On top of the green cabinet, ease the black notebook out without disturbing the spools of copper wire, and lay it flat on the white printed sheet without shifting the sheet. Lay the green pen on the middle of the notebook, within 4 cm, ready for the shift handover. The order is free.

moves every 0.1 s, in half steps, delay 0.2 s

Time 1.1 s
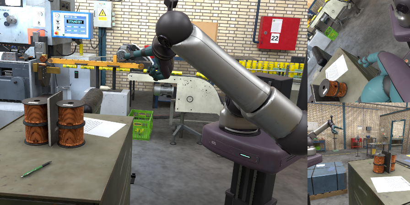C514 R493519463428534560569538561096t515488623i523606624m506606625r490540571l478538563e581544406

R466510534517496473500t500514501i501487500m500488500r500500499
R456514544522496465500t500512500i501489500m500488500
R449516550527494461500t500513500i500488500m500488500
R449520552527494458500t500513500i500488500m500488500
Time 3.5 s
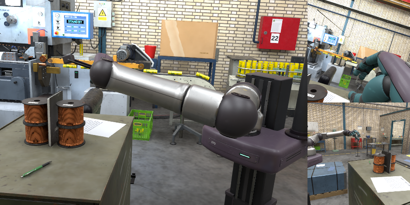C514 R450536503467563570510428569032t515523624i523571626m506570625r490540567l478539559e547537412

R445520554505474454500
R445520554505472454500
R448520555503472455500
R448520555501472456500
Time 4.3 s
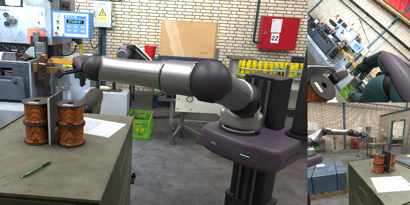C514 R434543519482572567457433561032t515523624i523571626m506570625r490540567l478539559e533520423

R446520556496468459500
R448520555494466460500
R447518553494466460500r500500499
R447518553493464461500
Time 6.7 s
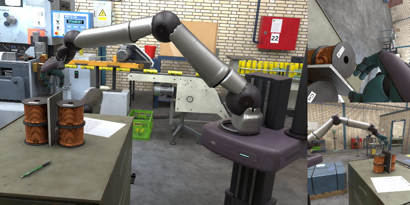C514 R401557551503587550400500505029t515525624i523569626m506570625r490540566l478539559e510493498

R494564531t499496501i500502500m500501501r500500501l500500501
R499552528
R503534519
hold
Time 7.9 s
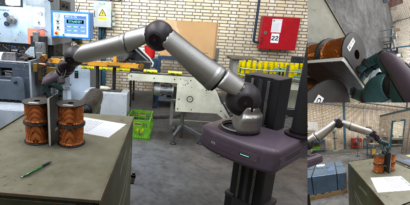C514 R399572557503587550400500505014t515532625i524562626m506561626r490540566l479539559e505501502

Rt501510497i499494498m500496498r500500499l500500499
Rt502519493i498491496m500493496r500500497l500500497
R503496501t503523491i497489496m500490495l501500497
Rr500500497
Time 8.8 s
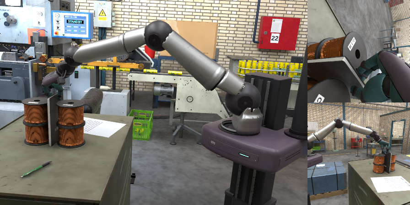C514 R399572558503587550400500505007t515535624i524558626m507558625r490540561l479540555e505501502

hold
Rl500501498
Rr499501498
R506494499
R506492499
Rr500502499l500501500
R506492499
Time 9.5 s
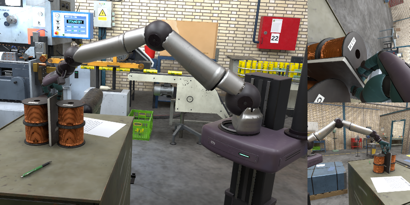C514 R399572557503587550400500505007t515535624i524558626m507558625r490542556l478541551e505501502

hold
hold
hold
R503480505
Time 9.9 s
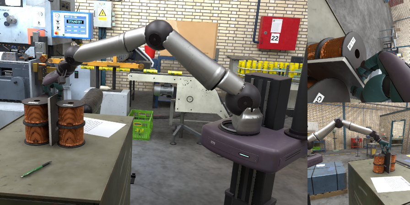C514 R400571557503587550400500505007t515535624i524558626m507558625r490543556l478542551e505500502

R501464515501500502500
R502458542
R506462570
R508472596
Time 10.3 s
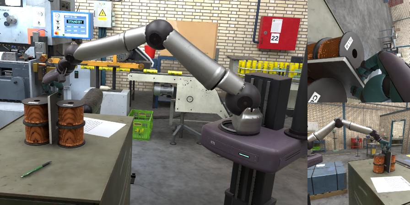C514 R399569558503587550400500505007t515535624i524558626m507558625r490543556l478542551e505500502

R511480610
R513486618499500503500
R518490618501502506500
R526496608502504517500
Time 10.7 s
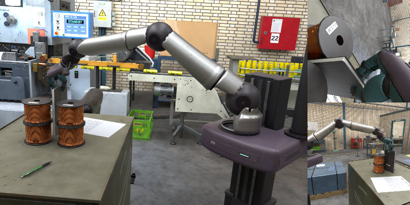C514 R400565572503587550400500505007t515535624i524558626m507558625r490543556l478542551e506502511

R538500596504508529500
R546506577506510540500
R552508563507512546500
R554512550506512549500
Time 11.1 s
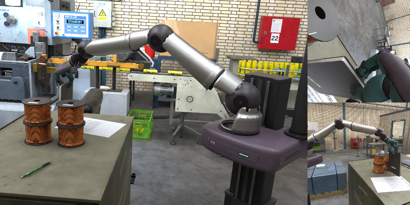C514 R403565589496586551401491508007t515535624i524558626m507558625r490543556l478542551e508503520

R555514543506512549500
R554514541506512549500
R554516541508512548500
R552514542509514550500
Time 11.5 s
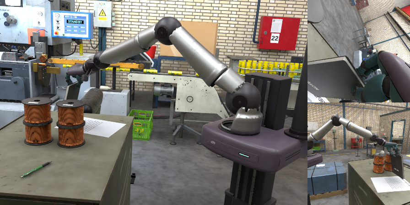C514 R410568597478581554407466513007t514535624i523557626m507558626r490543556l478542551e514497523

R551516541509514550500
R550516539506512549500i499489496m499488494
R549516537507512546500
R542512532506510540500
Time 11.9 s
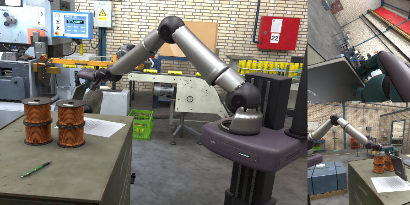C514 R416570604463572559419443518007t513536624i523557626m507559626r490543556l478542551e517496527

R535508527505508534500t505521492i497491497m498486493
hold
R514500509
hold
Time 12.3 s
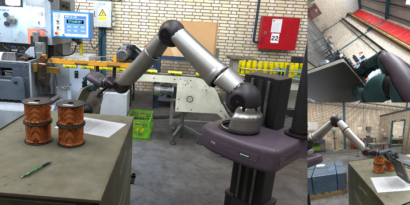C514 R422572609452561563434428520007t512536624i524557626m506560627r490543556l478542551e517499533

hold
R504496498
R504496498501500502500t507520492
hold
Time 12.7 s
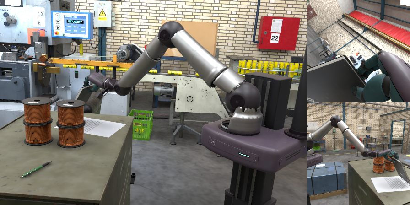C514 R423572610451560563436426520007t513536624i524557626m506560627r490543556l478542551e517500534

hold
R515510494502502504500i498489496
R528524489501504506500
R546538484501504506500
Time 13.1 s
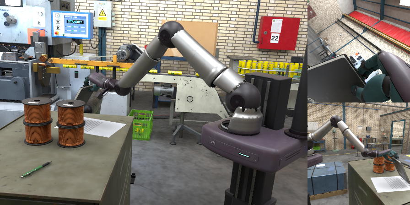C514 R423572610451560563436426520007t514536624i524558626m506560627r490543556l478542551e517500534

R559544480499502507500
R572550477497500506500e510504519
R578558476495498507500e512508527
R581566477495500512500
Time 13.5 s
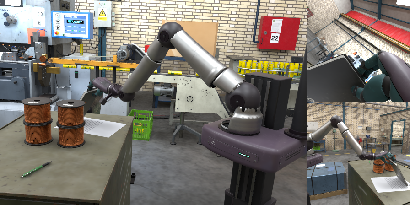C514 R429578608450558564438424521007t514536624i524558626m506559627r490543556l478542551e517501534

R576574477494500514500
R570582478493502517500
R562586480492502518500
R551578484492502515500m500490495
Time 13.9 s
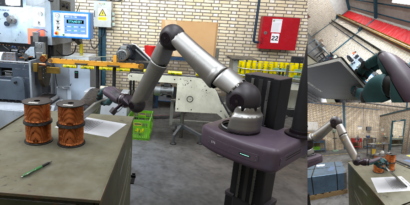C514 R441588605447557563443421523007t515534624i524557626m505557625r490543556l478542551e518503538

R539566488493502513500
R526542493
R513524495i498492497m500493497
R508508498497500499500
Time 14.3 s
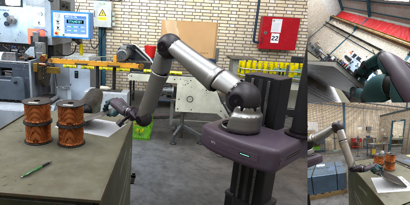C514 R448600602442554561450417526008t516532625i524555625m506555624r490543556l478542551e516512544

R504502498
hold
hold
R507514496493502499500t503523493i499494498m499494498
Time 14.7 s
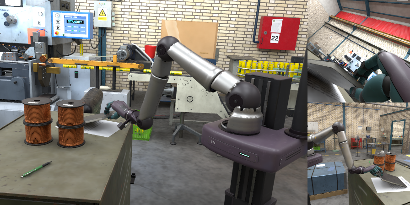C514 R449602602442554561451417527008t516532625i523555625m506555624r490543556l478542551e516514545

R512530493489502501500t502519494i499495498m500496499
R518546491488502502500t502517495i500496499m500497500
R518550491488502502500t501516495i500497499m500498499e501534520
R514546492488502502500t500515496
R511542492490500503500t500514496i499497499
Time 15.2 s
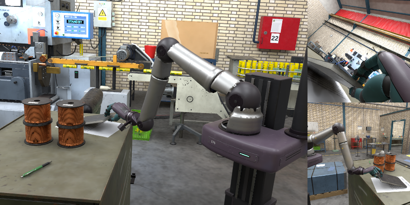C514 R450605601442556559451418530010t516531625i524556626m506556625r490543556l478542551e516516546

R508536494492500502500m500496499
R508532494491500500500t499514496
R505520497486500491500t499514496
R504508500481500481500t499514496
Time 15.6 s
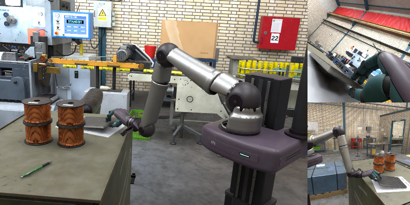C514 R452612600441557557454418534013t517530626i524558626m506559625r490543556l478542551e516521548

R507500501477500474500i499493498r500500501
R511500499476502472500
R510502497480502479500
hold
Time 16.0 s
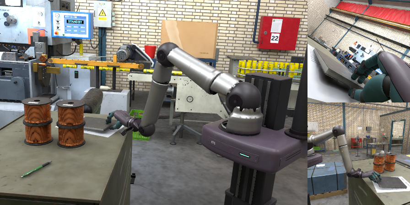C514 R452614600444564553450423539016t516529626i524560626m506561625r490543556l478542551e517519548

hold
Rl501499501
hold
hold
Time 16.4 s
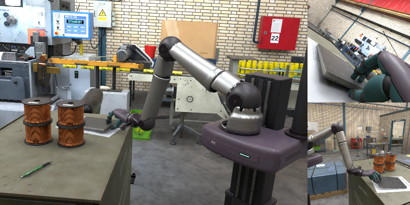C514 R453614600449571549445430545018t516528626i525560627m507562626r490543557l478542551e518514547

R506502499494500492500t500514497i498493498m499493498r500499501
R509500500492500489500t500509498i499498499m500497499r500498503l500500502
R513498500491500487500t500499498i500506498m500505499r500496505l500499503
R519496497492500489500t500501499i499504499m500502500r500500505l501498506
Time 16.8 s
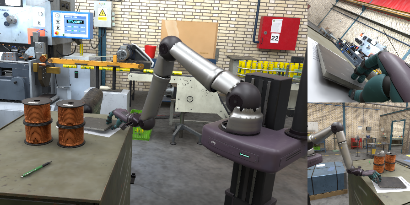C514 R453614600450572548444430546019t515528626i524560627m506562626r490542558l479541552e518514547

R525490496t500493499i500511499m499509500r500500504l501498505
R528482494t499494499i499507499m499507499r500501503l500499504
R530466493501500502500t499488499i500510499m500510499r500500502l500500502
R531450490506500506500t500495500i500503500m500504500r500500502
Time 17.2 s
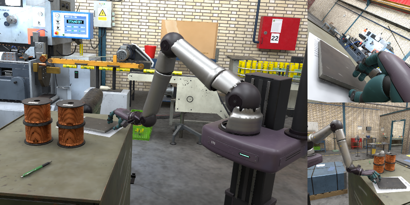C514 R456614600453576545441435548029t515525625i524569626m506569626r490541564l479539558e520510546

R529428491511500512500t500492500i500507500m500507500
R525414491516498517500i500506500m500506500e528456492
R519416492517498518500t500492500i500508500m500508500
R513428495516498517500
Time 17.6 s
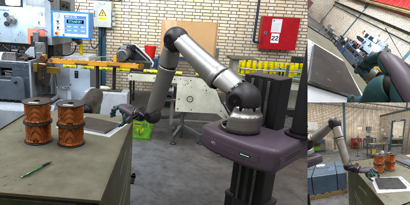C514 R460606599451573547443432546046t515516624i524577625m506578625r490541566l479539560e522505545

R508452498511500512500
R504472498506500508500
hold
hold
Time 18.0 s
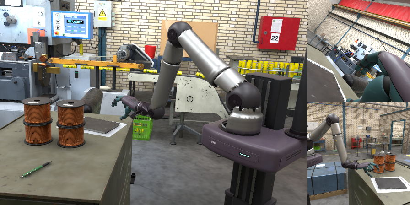C514 R462596598445565552449424540059t515509624i524584625m506584625r490541566l479539560e526500544

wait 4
R502502499
R499502498
hold
hold
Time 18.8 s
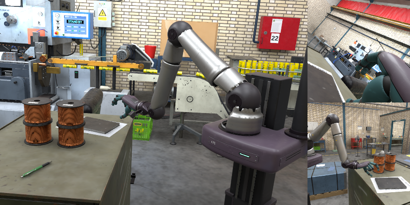C514 R462595598444564553449423540059t515509624i524584625m506584625r490541566l479539560e526500544

hold
hold
Ri499502500m500499500
Rt500495501i498507501m499490497
Rt500487501i495514501m499471481
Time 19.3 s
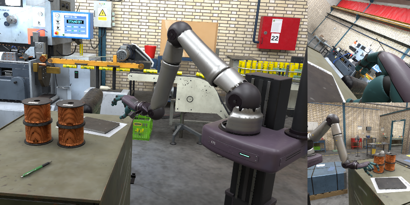C514 R461595598444564553449423540059t515509624i524584625m506584625r490541566l479539560e525500544

Rt500482499i494518499m500465463
Rt501484498i494514498m501474461
Ri496507498m501488473
Rt500496499
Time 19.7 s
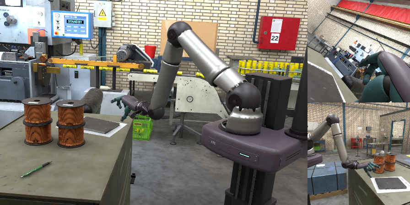C514 R461595598444564553449423540066t515494624i518602625m505550597r490541566l479539560e525500544

Rm500498493
Rm500500495
R501498486496498502500t500512502i500489502
R501496463491492505500
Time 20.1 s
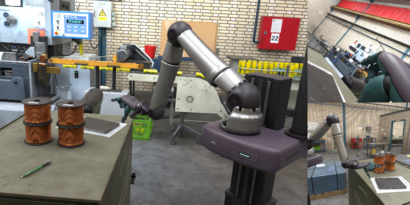C514 R461595598444564553449423540071t515487623i515606624m506543576r490541566l479539560e525500544

R498494433483486507500t500514501i500487501
R495490403476480511500t500510500i500489500
R489490379470476512500t500509499i500490499
R484492364467472511500t500510500i500490500
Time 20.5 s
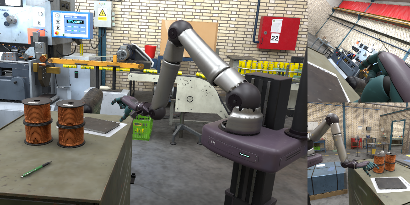C514 R461595592441566547449424542050t515502625i515591626m506543574r490541566l479539560e526499543

R475494359464472508500t500510500i500488500e512474484
R466498360462472505500t500511500i500488500
R458500362461472503500t500509500i500490500
R450504364462474500500t500509500
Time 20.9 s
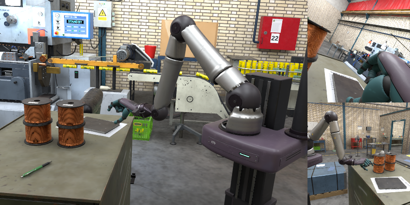C514 R458594572432569527447429547031t515514625i515577626m506543574r490541566l479539560e528494541

R443506365461474496500t500500499i500497499
R438508368462474493500t500505499i500491499m500500497r500500498l500500498
R435508369465476489500t500501500i500498500m500501500r500499500l501500500e489494479
R431510371466476487500t500506499i500496499m500500499r500500499l500500499
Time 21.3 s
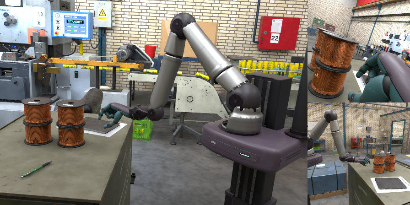C514 R450595550430572502440440553020t515521624i516569625m506543574r490541566l479539560e527492537

R428512373466478484500t500501500i500504500m500500502r500500501l500500501
R421514374467478481500
R418518376468480479500i499503501
R413518381471480475500
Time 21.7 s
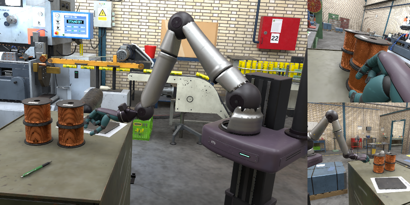C514 R439597530437575481430455555015t515525624i516567625m506543573r490540565l479539559e525492534

R407522386474480473500
R401524392476480472500
R397526401480482472500
R399526409483484473500
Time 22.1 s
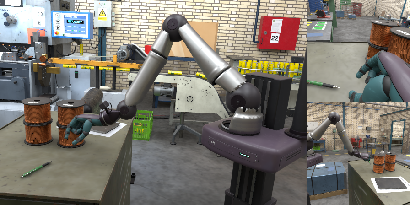C514 R426601511450578463419473552016t515525624i515569626m506543574r490540566l478539560e520494530

R411524423487488475500
R428518438491492482500
R453512459
R476506477
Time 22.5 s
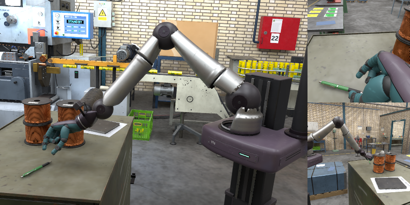C514 R411605497465580452412490547016t515525624i515569626m506543574r490540566l478539560e512501526

hold
hold
R502498499500500500500
hold
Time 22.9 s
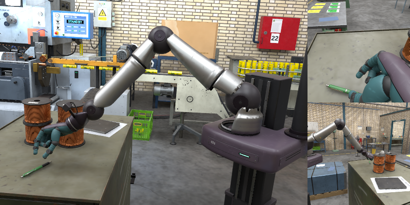C514 R406606493468580450412493546016t515525624i515569626m506543574r490540566l478539560e508505523

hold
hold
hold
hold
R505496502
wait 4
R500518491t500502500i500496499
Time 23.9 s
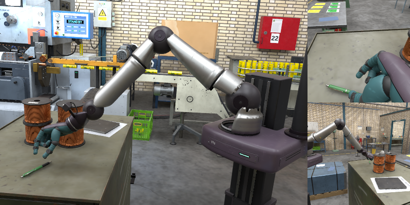C514 R406606493468580450411493546016t515525624i515569626m506543574r490540566l478539560e508505523

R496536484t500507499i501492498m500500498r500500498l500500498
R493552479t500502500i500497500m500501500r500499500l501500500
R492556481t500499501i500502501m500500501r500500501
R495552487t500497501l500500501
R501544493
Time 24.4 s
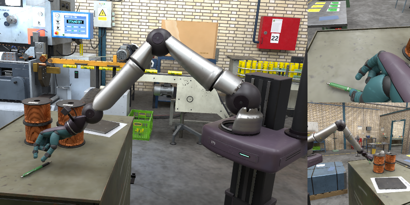C514 R405611491468580450411493546009t515529624i516564624m506543573r490540565l479539559e505508522

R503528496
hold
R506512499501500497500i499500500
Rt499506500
